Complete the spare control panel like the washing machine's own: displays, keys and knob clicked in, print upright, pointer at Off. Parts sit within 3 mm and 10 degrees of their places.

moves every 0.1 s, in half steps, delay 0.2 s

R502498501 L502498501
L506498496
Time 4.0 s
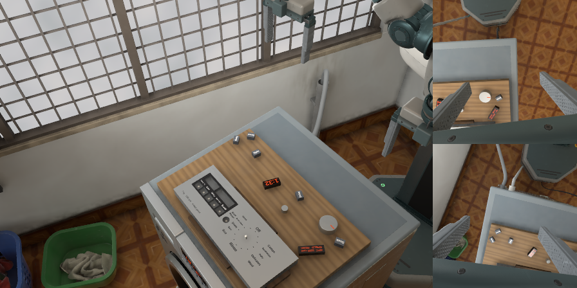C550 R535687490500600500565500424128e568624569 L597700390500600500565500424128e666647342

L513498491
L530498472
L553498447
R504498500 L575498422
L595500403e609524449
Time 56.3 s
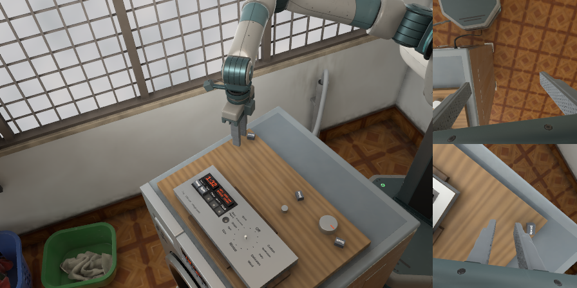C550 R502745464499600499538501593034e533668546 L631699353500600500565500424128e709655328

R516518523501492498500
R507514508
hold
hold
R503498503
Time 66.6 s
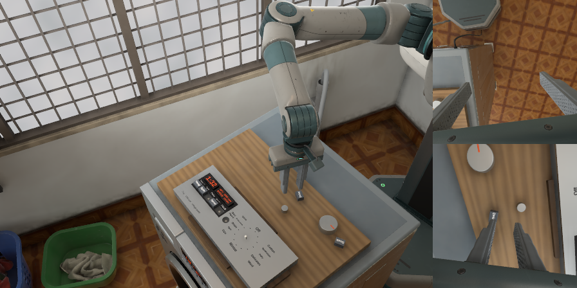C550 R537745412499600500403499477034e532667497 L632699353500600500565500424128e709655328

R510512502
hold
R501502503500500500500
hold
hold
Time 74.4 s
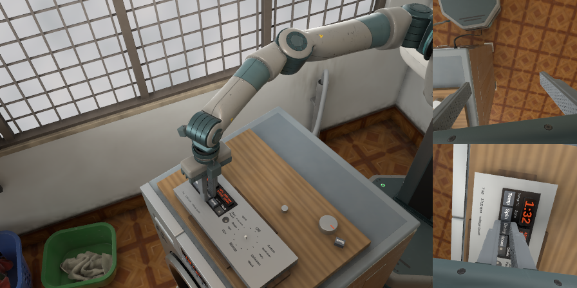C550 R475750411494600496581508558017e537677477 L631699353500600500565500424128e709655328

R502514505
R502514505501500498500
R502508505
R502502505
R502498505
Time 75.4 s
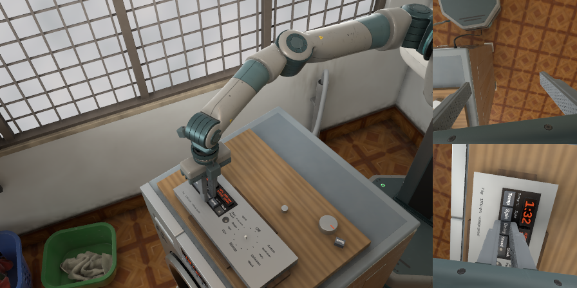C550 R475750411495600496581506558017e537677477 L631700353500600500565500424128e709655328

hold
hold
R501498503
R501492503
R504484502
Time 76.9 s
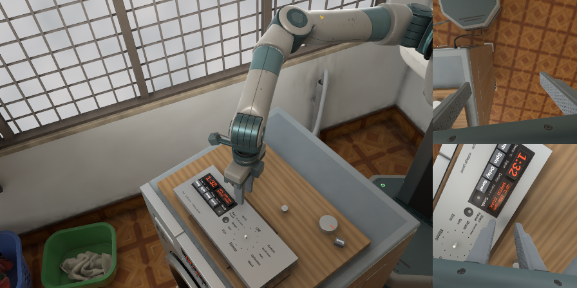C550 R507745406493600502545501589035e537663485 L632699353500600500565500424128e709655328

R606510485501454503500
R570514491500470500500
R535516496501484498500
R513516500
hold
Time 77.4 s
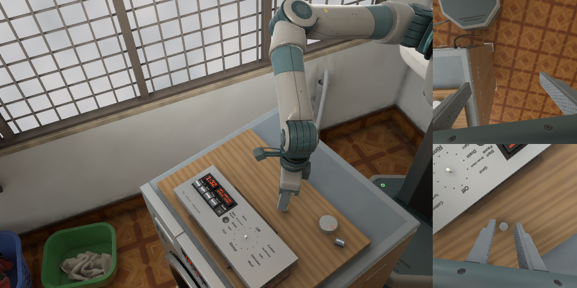C550 R527747402490600501515500599035e538660484 L632699353500600500565500424128e709655328

hold
hold
R503498503
hold
hold
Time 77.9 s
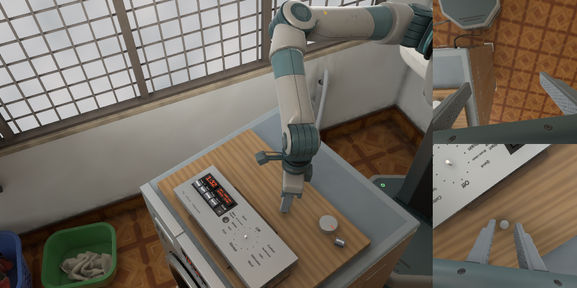C550 R528748402491600502514500599035e538660484 L631699353500600500565500424128e709655328

R501508503
R501518503
R503530503
R503536503
R501532503
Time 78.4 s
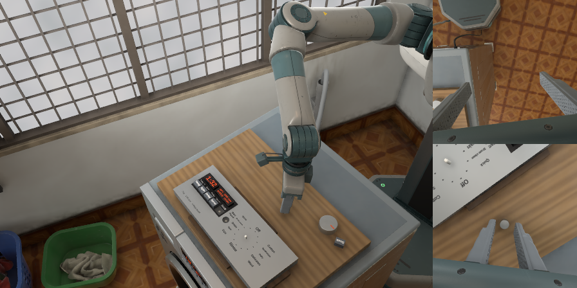C550 R528751402491600502514500599035e538662484 L631699353500600500565500424128e709655328

R501522503
hold
R501502503499500502465
hold
hold
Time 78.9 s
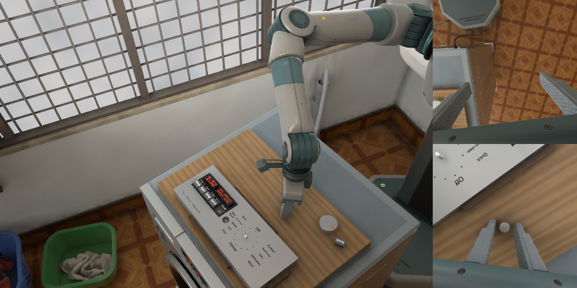C550 R528755402491600502514500599017e537664483 L631699353500600500565500424128e709655328

hold
R501496503
R500478504
R498456504e506480501
R493434501498496499500e510468502
R481426498500488500500
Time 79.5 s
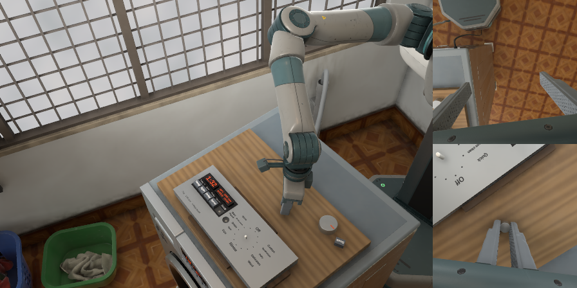C550 R528753402490600502514500599017e537662483 L631700353500600500565500424128e709655328

R448442489500472500500
R412466481500454500500
R377488474500438500500
R361498471500428500500
R364500470499428502500e505576445
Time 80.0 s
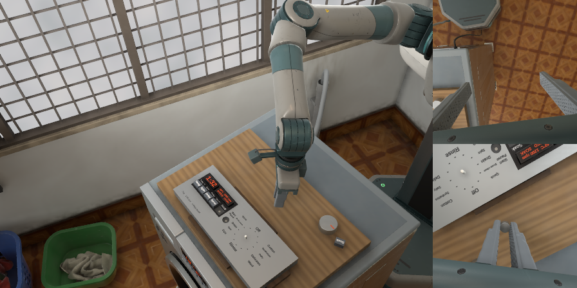C550 R518742399491600500495500600017e538662482 L632699353500600500565500424128e709655328

R377502474499434502500
R396504481498446504500
R424510487498460504500
R451512493498472504500
R475512497
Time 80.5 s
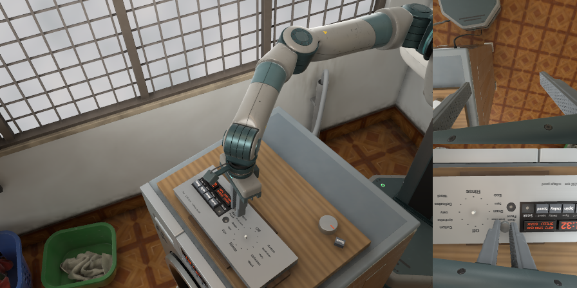C550 R492743393493600496450500587017e541675469 L631700353500600500565500424128e709655328

R488510501
hold
hold
hold
R505506504
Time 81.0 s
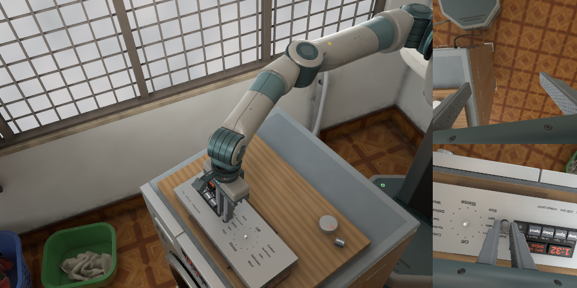C550 R487745392492600495442500582017e542678466 L631699353500600500565500424128e709655328

R505512504
R505516504
R503514503
R503512503
R502512505
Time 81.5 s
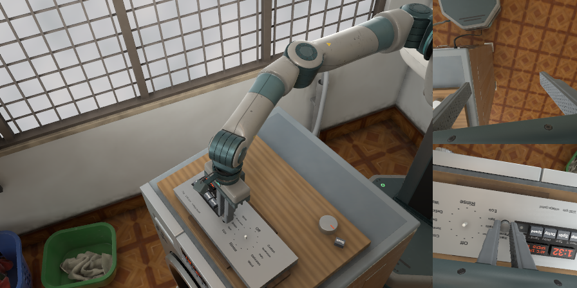C550 R487747392492600495442500582017e542679466 L631699353500600500565500424128e709655328

R502514505
R502514505
R503516503
R503512503
R503512503
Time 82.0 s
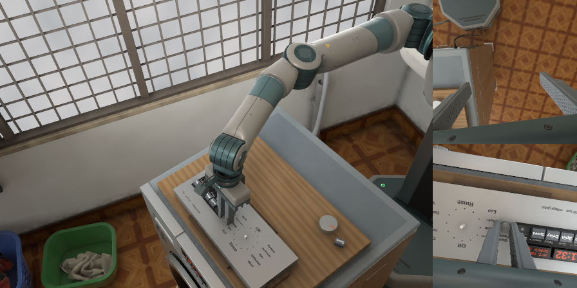C550 R487750392492600495442500582017e541680467 L631699353500600500565500424128e709655328

hold
R503506503
R503502503
R503496503
R503494503
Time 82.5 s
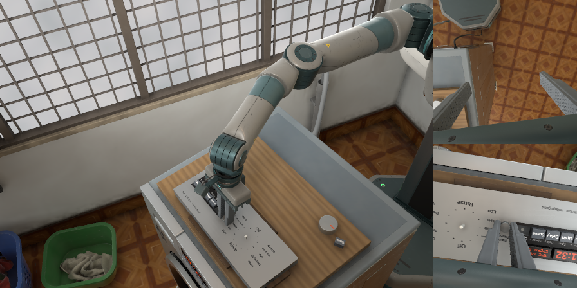C550 R487750392492600495443500582017e542680466 L631700353500600500565500424128e709655328

R503492503
hold
hold
R503492503500500500510
R503492503500500500506
hold
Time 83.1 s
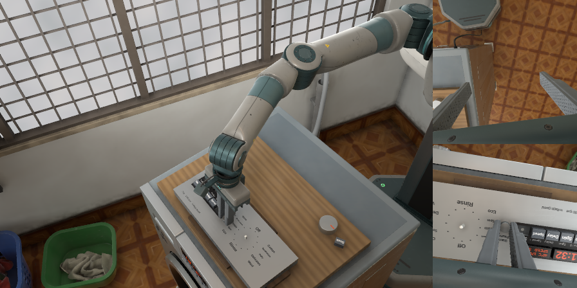C550 R487750392492600495442500582027e542680466 L631700353500600500565500424128e709655328

R502500505
R500498504498500499500
R500490504
R505480504
R509472504498502499500
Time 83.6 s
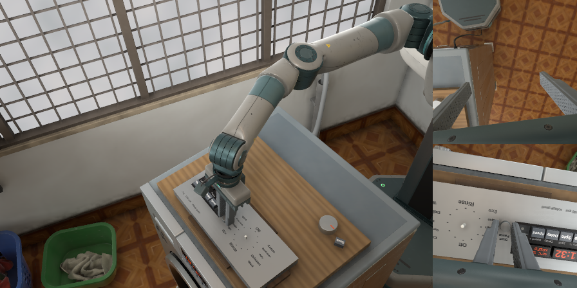C550 R487749392493600494442500582023e542680466 L631700353500600500565500424128e709655328

R529474498503512495510
R559482492508524488500
R594492482508538486500
R624496475508550488500
R640498472505560494500
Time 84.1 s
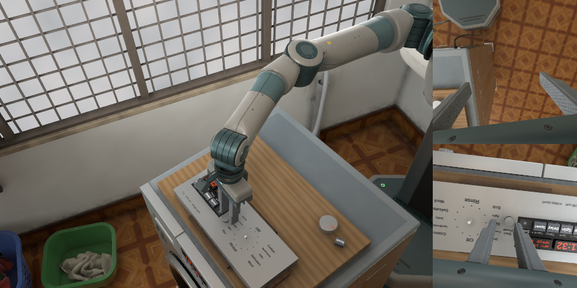C550 R495745390497600497452501588033e543677464 L631699353500600500565500424128e709655328

R649496474502564496500
R651498473501564498500
R654498472499564497500
R655500470499564497500e522468477
R653498469499564497500
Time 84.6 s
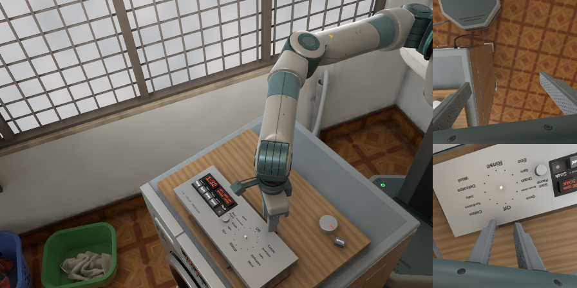C550 R522744384499600500491500600033e543670467 L631699353500600500565500424128e709655328

R648498471501562498500
R638500473499558497500
R613506479499548497500
R577512487499534497500
R542516495501520498500
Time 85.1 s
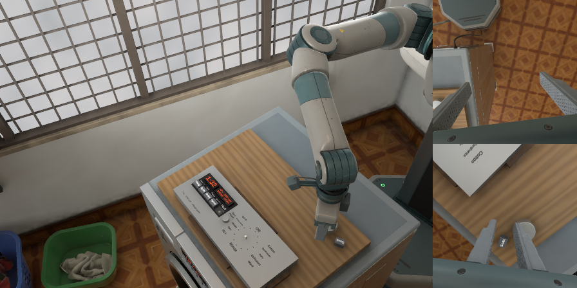C550 R554745377499600500535500594033e549663461 L632699353500600500565500424128e709655328

R518516499
R508512502
hold
hold
hold
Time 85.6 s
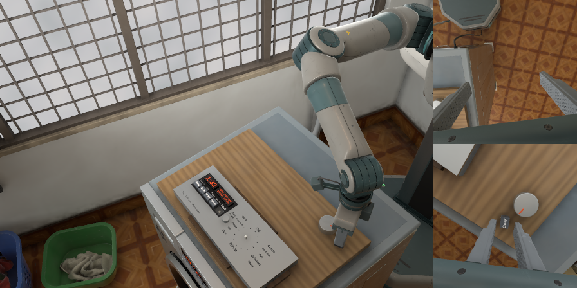C550 R561748375500600500546500589033e551664458 L631700353500600500565500424128e709655328

R500506504
R500516504
R498528504
R499534502
R501532503
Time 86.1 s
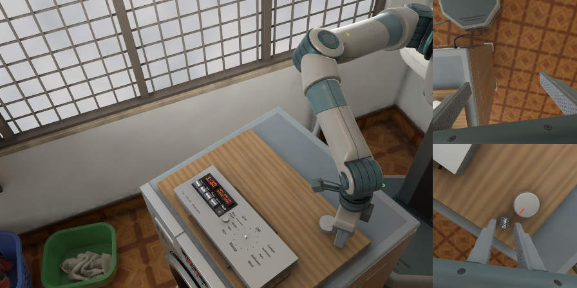C550 R561750375500600500546500589033e551665458 L631699353500600500565500424128e709655328

R501522503
R500510504
R500504504500498500467
hold
hold
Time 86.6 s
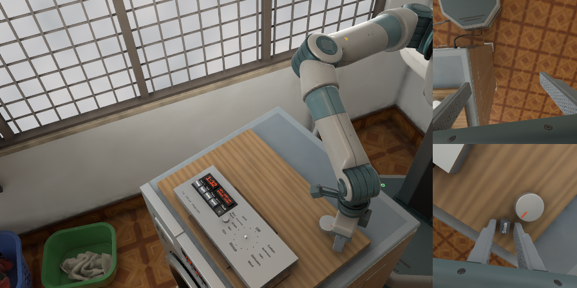C550 R561755375500600500546500589031e550668457 L631699353500600500565500424128e709655328

R501498503
R501494503
R501478503
R499458502
R496436505497498501500
R490426507497490501500
